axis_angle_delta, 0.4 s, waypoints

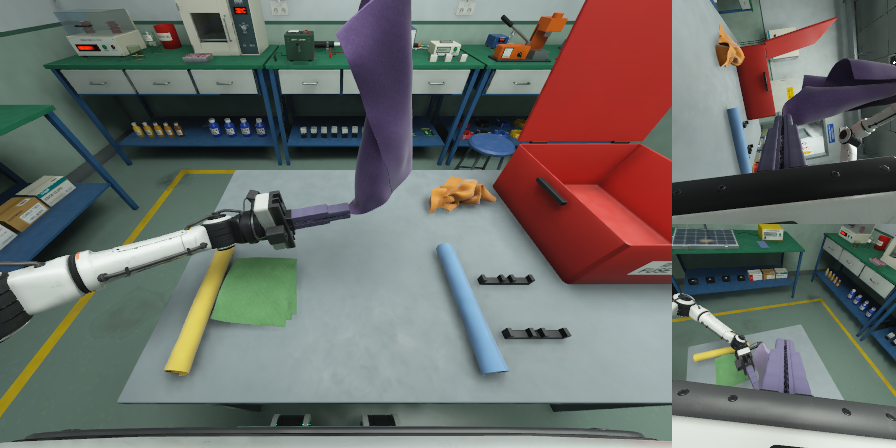R 517 -59 1311, 35 74 -57, 91 -43 0, 2. L 481 -17 969, 13 -99 11, -1 11 99, 2. Base. Head 0 48. Camera 149 0 1299, 67 0 -74, 0 -100 0

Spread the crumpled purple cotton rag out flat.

right position: 0.0 -1.5 -1.0; gripper: 0.0
left position: 0.0 2.0 1.0; rotation: 0.56 -0.82 0.11 6.6; gripper: 0.0
base: 0.0 0.0 0.0
